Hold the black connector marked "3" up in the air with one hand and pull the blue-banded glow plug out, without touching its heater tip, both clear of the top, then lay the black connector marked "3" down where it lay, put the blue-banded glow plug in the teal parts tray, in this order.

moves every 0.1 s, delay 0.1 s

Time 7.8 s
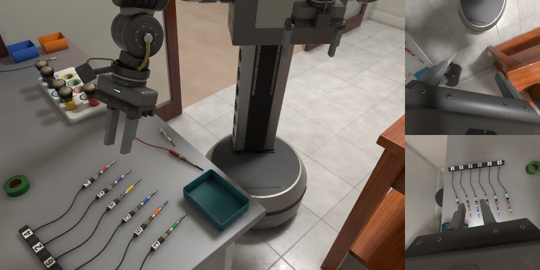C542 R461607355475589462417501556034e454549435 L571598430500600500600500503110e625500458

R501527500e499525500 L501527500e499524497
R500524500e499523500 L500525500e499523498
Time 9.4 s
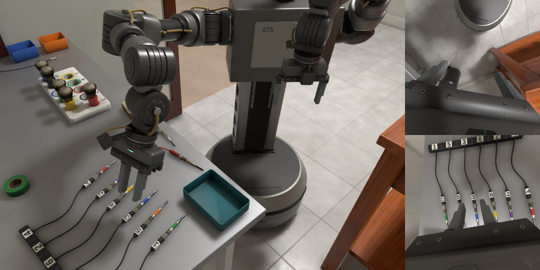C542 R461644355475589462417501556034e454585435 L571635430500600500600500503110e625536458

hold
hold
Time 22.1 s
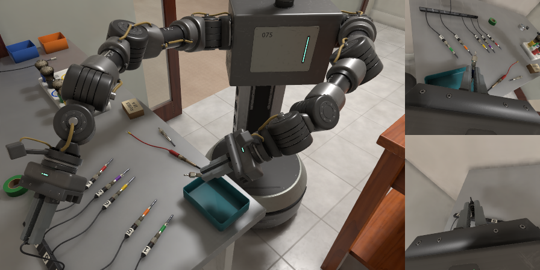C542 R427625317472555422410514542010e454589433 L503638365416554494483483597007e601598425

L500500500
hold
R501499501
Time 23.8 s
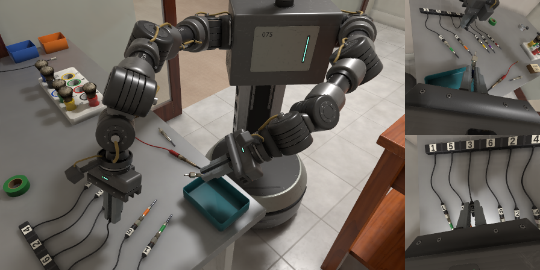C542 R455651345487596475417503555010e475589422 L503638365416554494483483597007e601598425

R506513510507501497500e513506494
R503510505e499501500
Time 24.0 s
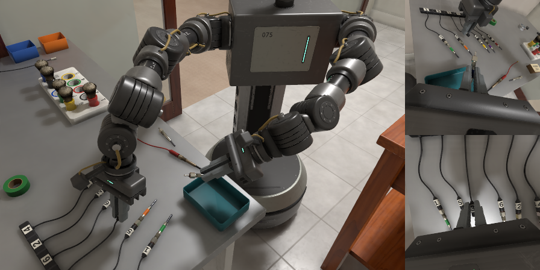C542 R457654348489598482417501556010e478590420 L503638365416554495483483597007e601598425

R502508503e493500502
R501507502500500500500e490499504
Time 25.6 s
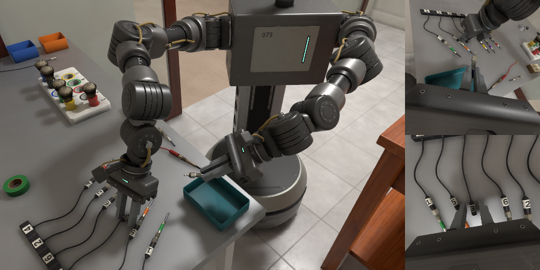C542 R458659349476591465417500556028e458589431 L503638365416554495483483597007e601598425

hold
R501495502 L502501500498502499500
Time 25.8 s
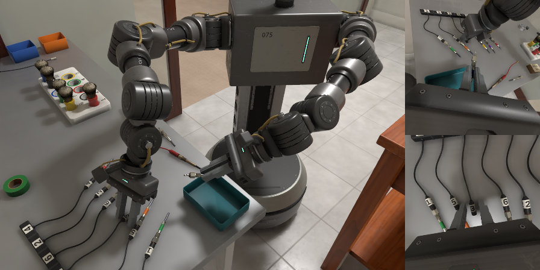C542 R458659349476591465417500556028e458589431 L503638365416554495483483597007e601598425

R503489504 L503502499495504497500
R505480507 L505504499492506495500
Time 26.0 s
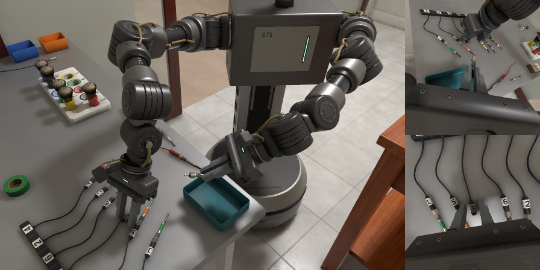C542 R458658349476591465417500556028e458587431 L504638365417555495484485598007e601599425

R506472509 L507506499489508494500
R506467509e502477509 L507507498487509493500
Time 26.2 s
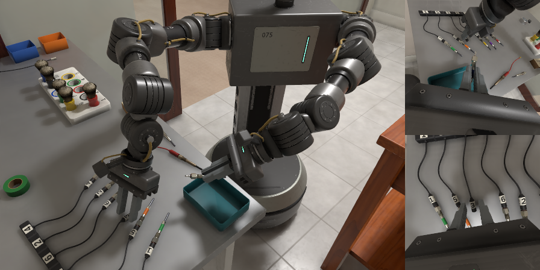C542 R459653351477591465417501556028e457584433 L505639365419558495489493599007e600598426

R506466508500500500522e505475508 L507508498487509493500
R504473506e505481506 L506510498489508494500
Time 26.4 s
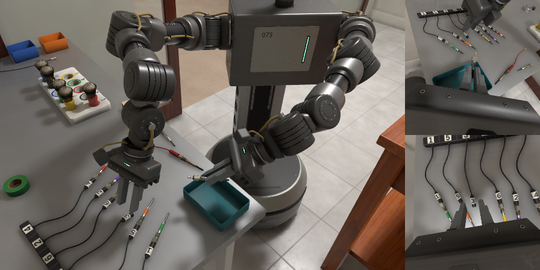C542 R460646353477590464417501556028e458579435 L506641364422562495496503600007e599598426

R502482504e505486504 L505513498492506496500
R501491501e504490503 L503517499495504497500
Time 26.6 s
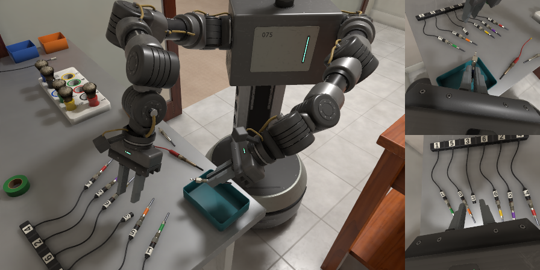C542 R461640354477591465417501556046e459576436 L507643364424565494502511599007e598599426

Re503493501 L502520500497502498500
L501519500
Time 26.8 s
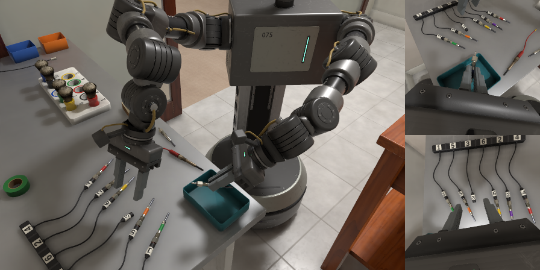C542 R461639354477591465417501556050e460574436 L508647364425566494504514599007e598601426

L500518500
L500516500
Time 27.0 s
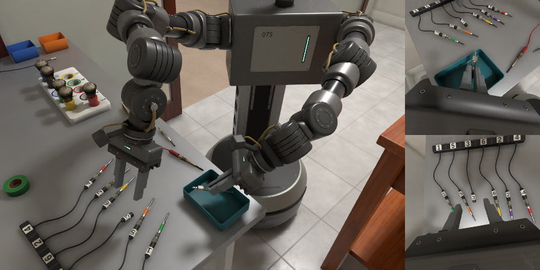C542 R461639354476591465417500556050e460574436 L508651364425566494505514599007e598603426

L500512500
L500508501
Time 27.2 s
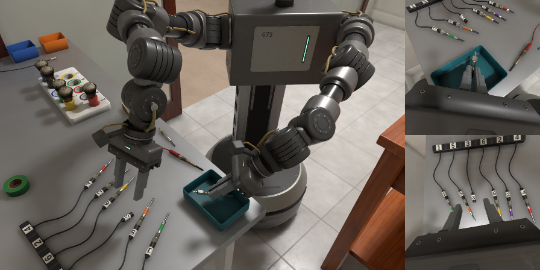C542 R461639354476591465417500556050e460574436 L508654363425566494505514599007e598604426

L500505500
hold
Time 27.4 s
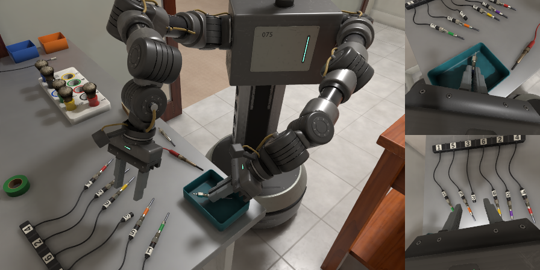C542 R461639354476591465417500556050e460574436 L508656364425566494505514599007e598605426

hold
hold
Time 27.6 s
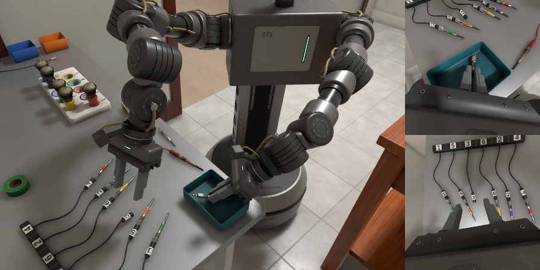C542 R461639354476591465417500556050e460574436 L508656363425566494505514599007e598606426

L500499501500500500519
hold
hold
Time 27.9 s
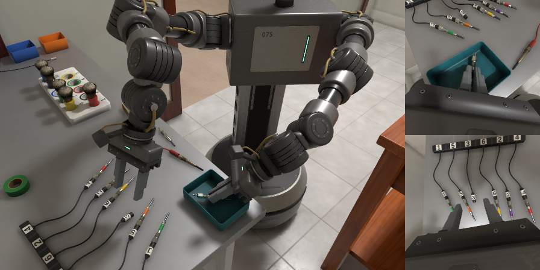C542 R461639354476591465417500556050e460574436 L508656364425566494505514599007e598605426

hold
hold
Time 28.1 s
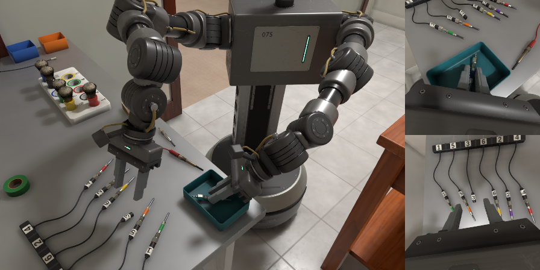C542 R461639354476591465417500556050e460574436 L508656364425566494505514599021e598605426

hold
hold
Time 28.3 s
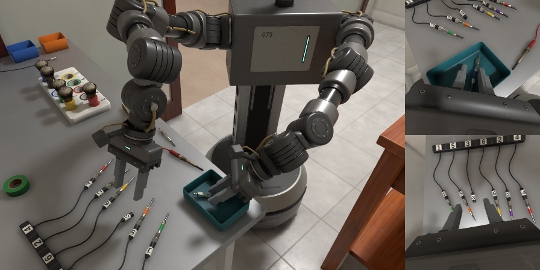C542 R461639354476591465417500556050e460574436 L508656364425566494505514599026e598605426

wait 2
L501498500
L501492500
L500484500499500501500
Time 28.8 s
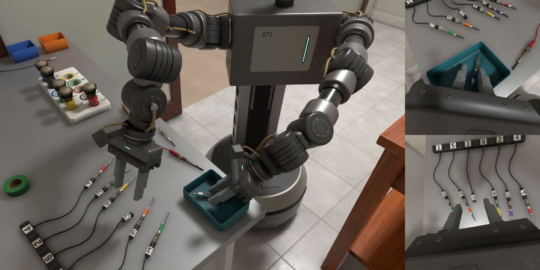C542 R461639354476591465417500556050e460574436 L508656364425566494505514599026e598604426

L500476501498500502500
L501467501496500503500e514473498
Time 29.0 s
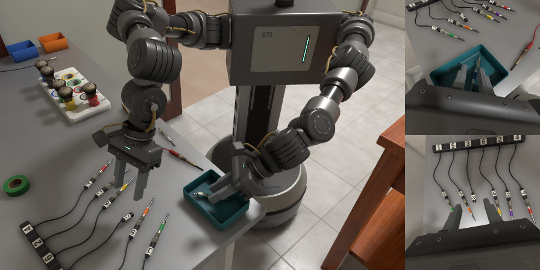C542 R461639354476591465417500556050e460574436 L508652364425565493504515599026e599600426

L502461501495500504524e519470499
L501459502495500504500e517474500
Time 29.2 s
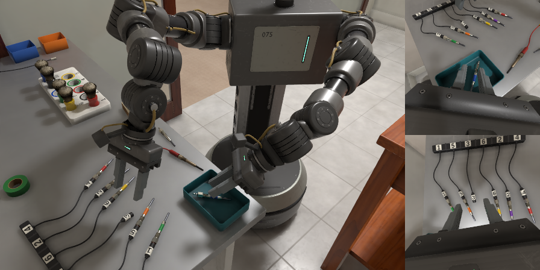C542 R461639354477591465417500556050e460574436 L508644364423563491504519598026e603594425

L501466502496500503500
L501476501497500502500
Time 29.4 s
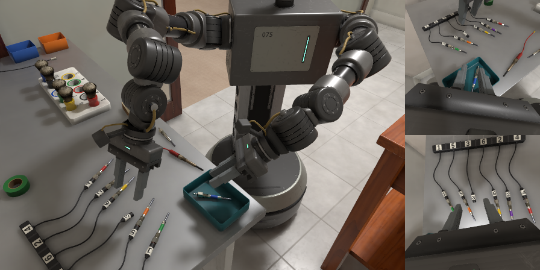C542 R461639354476591465417500556050e460574436 L508636364421560489503522597037e606589425

L500488501
L500495500500500501500
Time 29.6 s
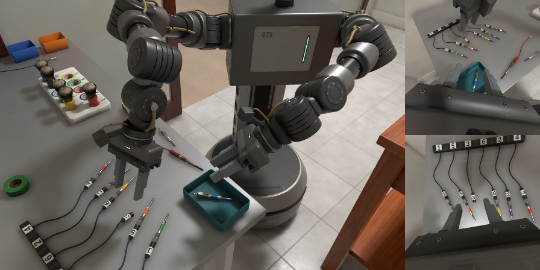C542 R461639354476591465417500556050e460574436 L508631364420559487503524597050e607587426

hold
hold
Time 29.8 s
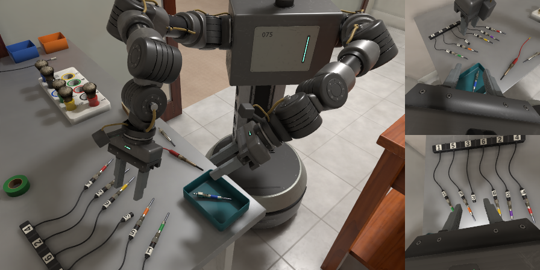C542 R461639354476591465417500556050e460574436 L508631364420559487503524597050e607587426

hold
hold
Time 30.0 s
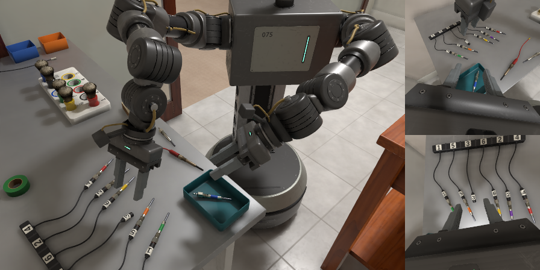C542 R461639354476591465417500556050e460574436 L508631364420559488503524597050e607588426

hold
hold
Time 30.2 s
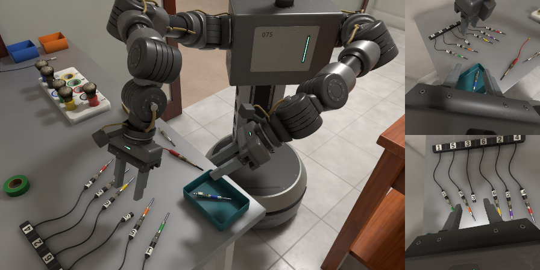C542 R461639354476591465417500556050e460574436 L508631364420559488503524597050e607588426

hold
hold
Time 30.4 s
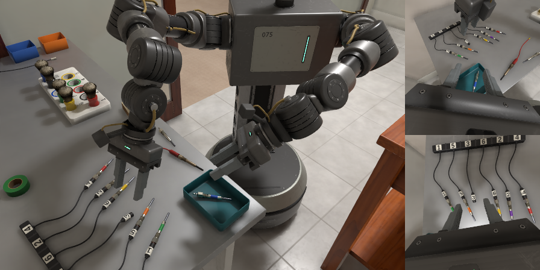C542 R461639354476591465417500556050e460574436 L508631364420559488503524597050e607588426

hold
hold
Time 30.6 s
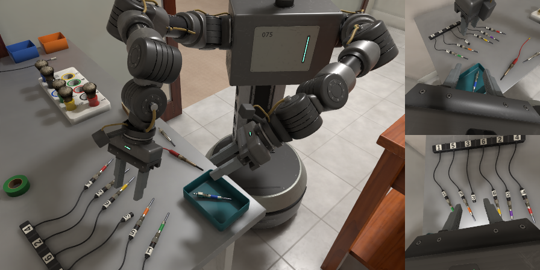C542 R461639354476591465417500556050e460574436 L508631364420559488503524597050e607588426

done
